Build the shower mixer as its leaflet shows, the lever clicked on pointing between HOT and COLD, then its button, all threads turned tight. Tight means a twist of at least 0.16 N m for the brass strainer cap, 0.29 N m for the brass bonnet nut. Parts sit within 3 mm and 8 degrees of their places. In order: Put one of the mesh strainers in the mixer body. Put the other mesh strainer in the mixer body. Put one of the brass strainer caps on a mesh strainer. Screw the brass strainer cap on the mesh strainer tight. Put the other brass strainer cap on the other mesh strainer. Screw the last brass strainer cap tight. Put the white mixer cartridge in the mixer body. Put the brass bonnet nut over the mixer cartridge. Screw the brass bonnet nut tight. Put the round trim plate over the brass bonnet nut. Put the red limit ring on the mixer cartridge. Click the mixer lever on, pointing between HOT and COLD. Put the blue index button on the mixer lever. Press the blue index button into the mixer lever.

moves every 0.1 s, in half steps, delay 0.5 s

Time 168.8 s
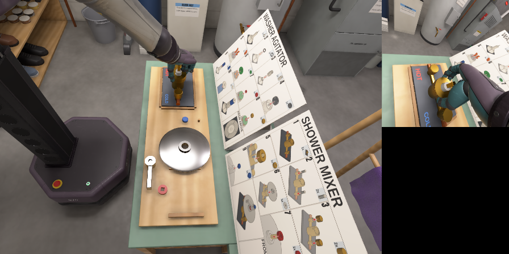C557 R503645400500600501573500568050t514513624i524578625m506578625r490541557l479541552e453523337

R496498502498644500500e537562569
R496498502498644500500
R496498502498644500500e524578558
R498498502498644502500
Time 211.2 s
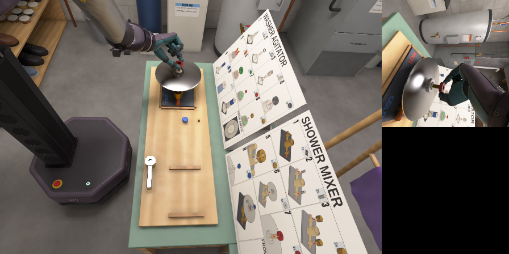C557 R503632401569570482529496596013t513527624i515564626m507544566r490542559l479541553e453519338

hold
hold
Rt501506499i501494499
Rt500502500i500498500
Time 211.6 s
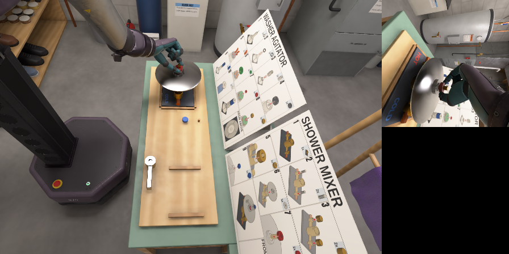C557 R503637401569570482529496596013t513527624i515564626m507544566r490542559l479541553e454523339

Rt500499500i500501500
Rt500497500i500503500
Rt500495500i500505500
Rt501492500i500509500m500500502r500499503l500499502
Rt502496500i500507500r500498503l500498503
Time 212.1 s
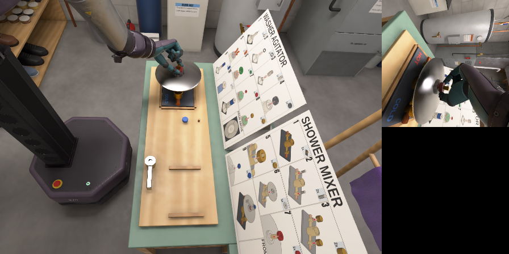C557 R503638401569570482529496596013t513527624i515564626m507544566r490542559l479541553e455524339

Rm499500506r500498504l500498503
Rr500499503l501499503
Rm500499505
Rr500500502
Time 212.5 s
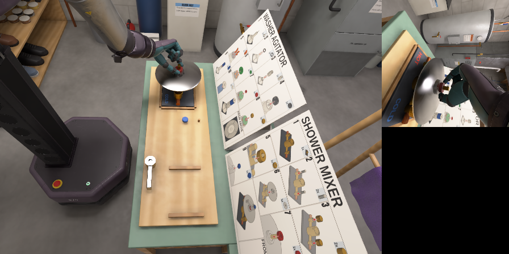C557 R503638401569570482529496596018t513524625i515567626m507544566r490542559l479541553e455524339

Rm500500502l500500501
R498496500r500500502l500500501
R496486500r500501501e496492496
R494470501r500501501e491476493
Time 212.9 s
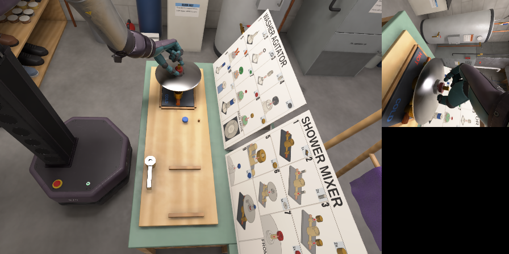C557 R503638401569570482529496596025t515519624i515574626m506544571r490539563l479539557e455524339

R490454501
R490446501
R492456503
hold
R496488500
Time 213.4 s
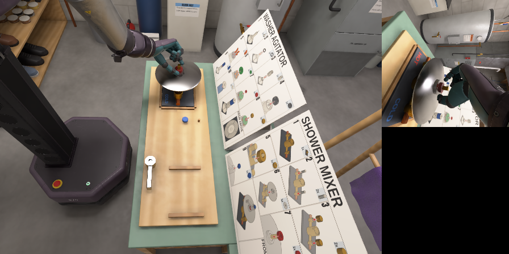C557 R502637401569570482529496596025t515519624i515575626m506544574r490540566l479539559e454523339

hold
hold
hold
hold
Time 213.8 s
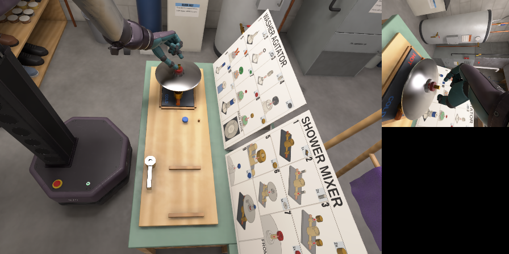C557 R501630401569570482529496596025t515519624i515575626m506544574r490540566l479539559e453517338

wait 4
Rt500499500i500501500m500500501
Rt500493501i501509501m499501512
Rt500482501i504519501m499510532
Rt500474499i504525499m498539546
Rt500476497i505520497m501559536
Ri505512497m501545517
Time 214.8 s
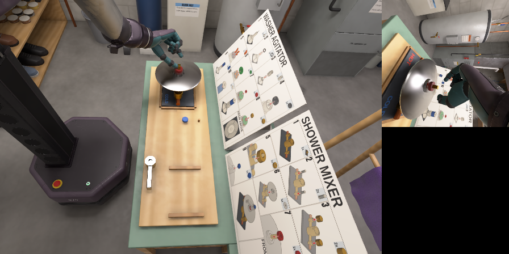C557 R501629401569570482529496596025t515519624i515575626m506544574r490540566l479539559e453516338

Rm502526502
Rm501510500
hold
hold
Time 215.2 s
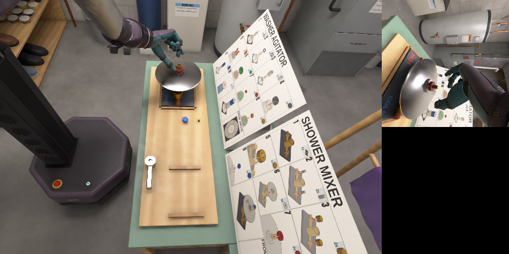C557 R501629401569570482529496596069t515498625i519598626m505566617r490540566l479539559e453516338

R496490482500506504500t500516502i501492500m500489500
R492480461503512508500t500518502i501490500
R484482425506526517500t500516501i500490500m500489500
R479490396511540525500t500512500i500491499m500488500e452456461
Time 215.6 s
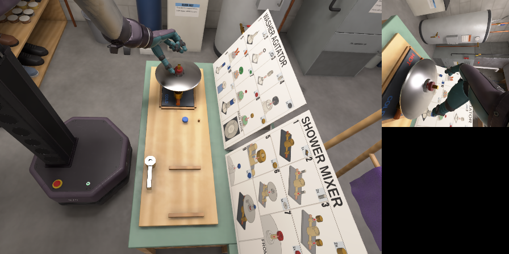C557 R501629401569570482529496596096t515488623i523602625m506605625r490540566l479539559e453516338

R475504372513552531500t500512500i500489500m500488500e443464452
R474512362517558532500t500506500i500489500m500488500e438474448
R473520358521562532500t500504500i500489500m500489500e434484444
R475526356523564532500t500502500i500495500m500495500e432490443
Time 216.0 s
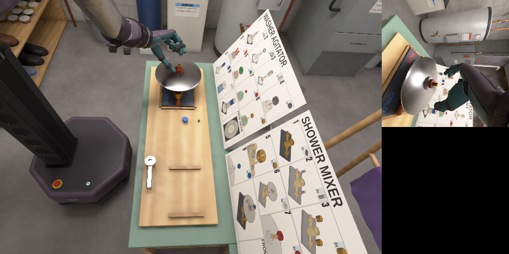C557 R501627398567572480532496595077t515503625i524593626m506596625r490540566l479539559e452514338

R473530356527564531500t500503500i500496500m500496500
R473534358529564529500t500503500
R473536358531564525500i500498500m500497500
R473538356533564523500t501507499i500496499m500495499r500500498l500501499
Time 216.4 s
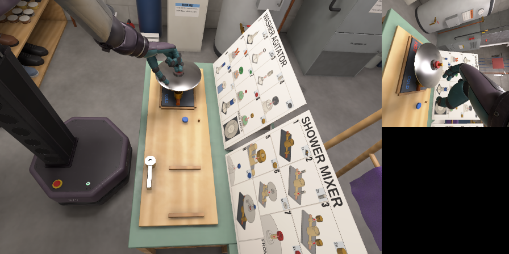C557 R497628379548583471556497583052t515514625i524581626m506581626r490540566l479539559e444508331

R473542354534564519500t500501500i500500499m500500499r500500501l500500501
R471546354536562516500i500501500m500501500r500500501l500500501
R469550358535560512500r500500501
R472550368535556508500
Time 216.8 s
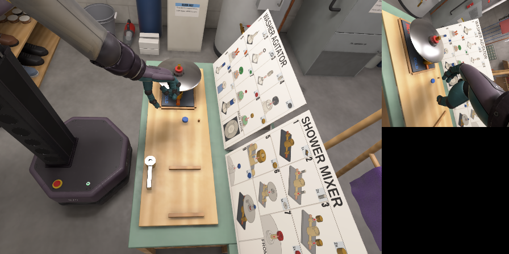C557 R492634357523593472581498559044t515517625i524576626m506576626r490540566l479539559e433508322

R477548394527544505500
R482540423521532504500
R488528457
R492514481506510501500
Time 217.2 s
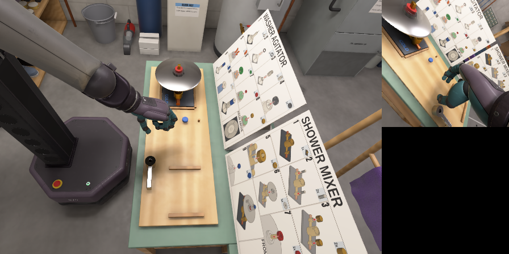C557 R488641335506599485596499529041t515519624i524575625m506575625r490540566l479539560e420513313

hold
R498500500
hold
hold
